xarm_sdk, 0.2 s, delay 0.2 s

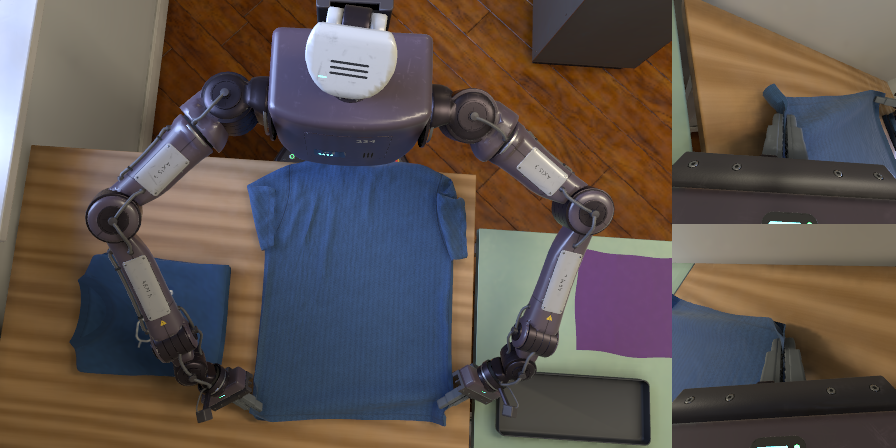R 694 -183 837, 51 62 -60, 49 -78 -38, 3. L 667 262 834, 56 -66 -50, -35 -74 58, 3. Base. Camera 430 -15 2074, -14 0 -99, -5 100 1
right.set_servo_cartesian([694.0, -182.9, 837.0, -147.5, -44.4, 8.1])
right.set_gripper_position(21)
left.set_servo_cartesian([667.1, 261.7, 834.4, 131.1, -39.9, 11.2])
left.set_gripper_position(23)
base.move(0.0, 0.0, 0.0)

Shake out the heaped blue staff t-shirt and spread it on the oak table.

right.set_servo_cartesian([694.1, -183.1, 837.0, -147.6, -44.4, 8.1])
right.set_gripper_position(1)
left.set_servo_cartesian([667.5, 261.9, 834.4, 131.2, -40.0, 11.1])
left.set_gripper_position(209)
base.move(-0.2, 0.0, 0.0)
